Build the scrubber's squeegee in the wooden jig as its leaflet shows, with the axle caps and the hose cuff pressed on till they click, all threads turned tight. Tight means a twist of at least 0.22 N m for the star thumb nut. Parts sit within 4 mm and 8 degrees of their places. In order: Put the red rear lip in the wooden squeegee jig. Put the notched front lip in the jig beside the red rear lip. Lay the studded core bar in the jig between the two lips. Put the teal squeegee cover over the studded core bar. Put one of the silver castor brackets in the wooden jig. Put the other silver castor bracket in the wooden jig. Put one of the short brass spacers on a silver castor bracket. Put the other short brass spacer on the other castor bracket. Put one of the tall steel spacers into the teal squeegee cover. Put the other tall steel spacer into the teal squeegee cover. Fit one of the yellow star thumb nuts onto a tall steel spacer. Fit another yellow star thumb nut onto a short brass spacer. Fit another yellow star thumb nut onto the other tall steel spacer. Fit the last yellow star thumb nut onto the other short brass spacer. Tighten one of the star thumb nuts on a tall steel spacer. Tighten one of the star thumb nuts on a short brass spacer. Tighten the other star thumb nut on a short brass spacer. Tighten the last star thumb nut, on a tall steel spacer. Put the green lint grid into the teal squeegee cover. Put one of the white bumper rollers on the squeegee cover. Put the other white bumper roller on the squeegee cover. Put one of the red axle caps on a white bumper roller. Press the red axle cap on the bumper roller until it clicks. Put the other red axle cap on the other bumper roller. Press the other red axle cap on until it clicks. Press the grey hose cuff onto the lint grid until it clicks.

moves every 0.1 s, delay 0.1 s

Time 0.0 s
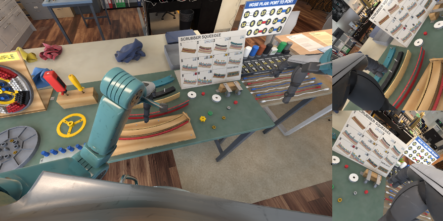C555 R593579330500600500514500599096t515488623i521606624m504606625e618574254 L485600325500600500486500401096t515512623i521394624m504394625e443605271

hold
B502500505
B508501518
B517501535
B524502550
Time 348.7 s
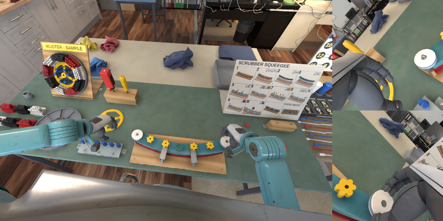C555 R567644309500600500503500600045t515515624i524575625m506577625e574610214 L438638317500600500469500405038t515480624i523427625m507427625e372561260

R500510500
R500509500
R500509500
R500506500
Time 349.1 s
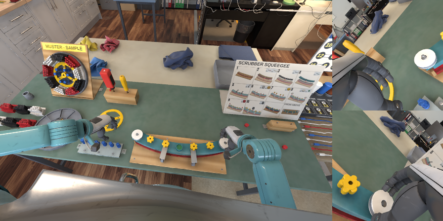C555 R567648309500600500503500600045t515515624i524575625m506577625e574610214 L438638317500600500469500405038t515480624i523427625m507427625e372561260

hold
R500500500
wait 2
R500504500
R500507500t501518497i499492499m500491498
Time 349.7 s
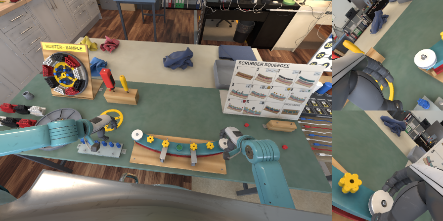C555 R567649309500600500503500600045t515515624i524575625m506577625e573610213 L438638317500600500469500405038t515480624i523427625m507427625e372561260

R500506500t500506500i500497500m500497500
Rt500499500i500501500m500501500
Rt500499500i500501500m500501500
Rt500499500i500502500m500502500
Rt500498500i500502500m500502500
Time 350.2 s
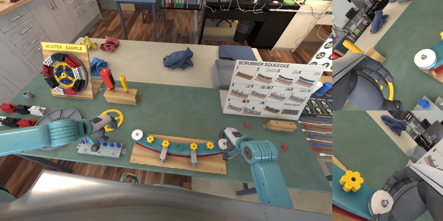C555 R567651309500600500503500600051t515513625i524577625m506579626e573610213 L438638317500600500469500405038t515480624i523427625m507427625e372561260

Rt500496500i500505500m500504500
Rt500498500
hold
Rt500501500
hold
Ri499501500
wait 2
R501487501
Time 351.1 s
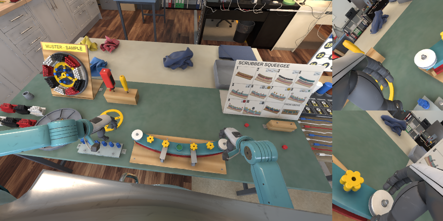C555 R567651309500600500503500600056t515511625i524582625m506582626e573610213 L438638317500600500469500405038t515480624i523427625m507427625e372561260

R505476504t500502500i500497500m501497500
R518480513500501500500t500508500i500492500m501491500
R532491524500503500500t500511500i500488500m500488500
R539499529500504500500t500511500i500489500m500493500
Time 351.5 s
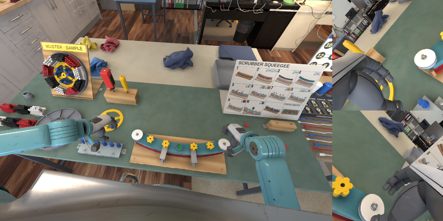C555 R572644313500600500504500600046t515516625i523577625m507576626e578610220 L438638317500600500469500405038t515480624i523427625m507427625e372561260

R540502530501505500500t500504500i500495500m500494500
R540504529502506500500t500504500i500497500
R540505529502505500500t501504499i500498500m500496499
R540506529501505500500t501515496i499492498m499492497
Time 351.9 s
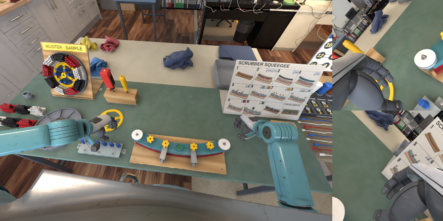C555 R589645326500600501511499599030t515524625i523569625m507569626e584608231 L438638317500600500469500405038t515480624i523427625m507427625e372561260

R540508529501505499500t500501500i501500500m500500499
R538511528502505499500i501502501m500502501
R536514526502505499500
R527517520
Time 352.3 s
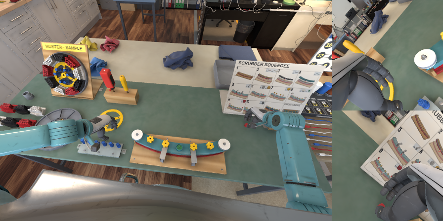C555 R606649338500600503518497598025t515527624i524567625m506567625e589603243 L438638317500600500469500405038t515480624i523427625m507427625e372561260

R517517513
R508511505
R502504501
hold
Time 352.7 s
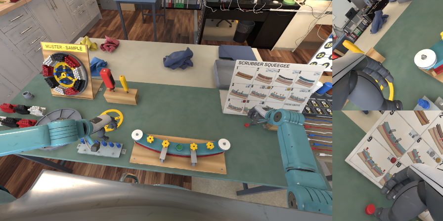C555 R613655342501600503520497598027t515526624i524568626m506568625e590601248 L438638317500600500469500405038t515480624i523427625m507427625e372561260

R500501500500500500500
R500500500
R500502500
R500512499
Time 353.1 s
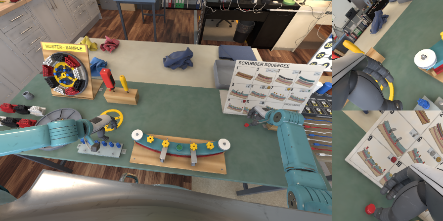C555 R613655343501600503520496598027t515526624i524568626m506568625e590601248 L438638317500600500469500405038t515480624i523427625m507427625e372561260

R499523499
R499526500
R500524500
R500515500
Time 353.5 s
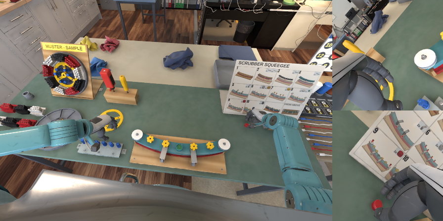C555 R613664342501600503520497598027t515526624i524568626m506568625e589601250 L438638317500600500469500405038t515480624i523427625m507427625e372561260

hold
hold
Rt500504500i500496500m500497500
Rt500506500i500493500m500495500
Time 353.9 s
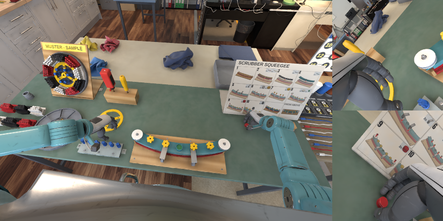C555 R613666342501600503520497598027t515526625i524567626m506567625e589601250 L438638317500600500469500405038t515480624i523427625m507427625e372561260

Ri500493500m500495500
Rt500506500i500493500m500495500
R500501500t500505500m500495500
Rt500503499i499497499m500498499
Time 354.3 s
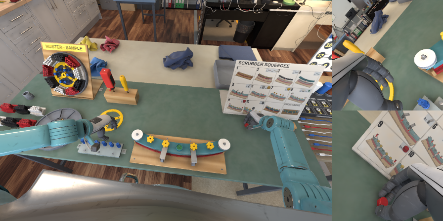C555 R613666342501600503520497598014t515531625i524559626m506561626e589601250 L438638317500600500469500405038t515480624i523427625m507427625e372561260

Rt501510497i499495498m500496498
Rt502516494i498492497m500494497
Rt502518494i498492497m500493497
Rt502518494i498491497m499491496
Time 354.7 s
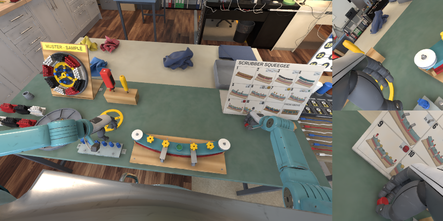C555 R613666342501600503520497598011t515534624i524558625m507561625e589601250 L438638317500600500469500405038t515480624i523427625m507427625e372561260

Rt501514496i499492497m499492497
Rt501511497i499493498m499494498
hold
R500498500
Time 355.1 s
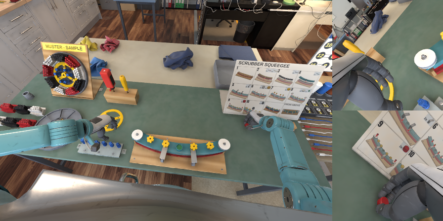C555 R613666342501600503520496598011t515533624i524558626m506561625e589601250 L438638317500600500469500405038t515480624i523427625m507427625e372561260

R499487499
R496474497
R487466490
R478465483t501513496m500494497
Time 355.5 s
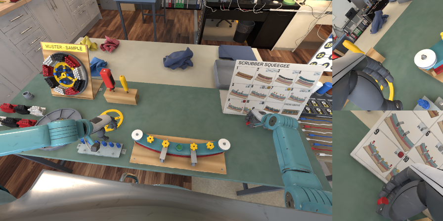C555 R610657340501600504520496598011t515533624i524558626m506560625e589603245 L438638317500600500469500405038t515480624i523427625m507427625e372561260

R470471477500497500500t501515495i498492497m500493497
R464478474500494500500t501517495i498491497m500492497
R461485472499494501500t501517494m500492496
R460489470499495501500t502517494e485508471
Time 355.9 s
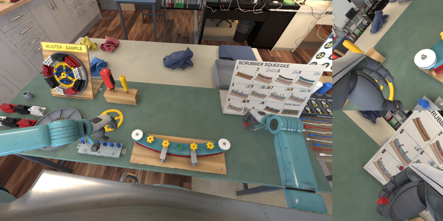C555 R596647330501600504514496599011t514534624i524558626m506560625e586607233 L438638317500600500469500405038t515480624i523427625m507427625e372561260

R459492470499495500500m500491496
R459494470500495500500
R460495470500495501500
R461495471499495501500
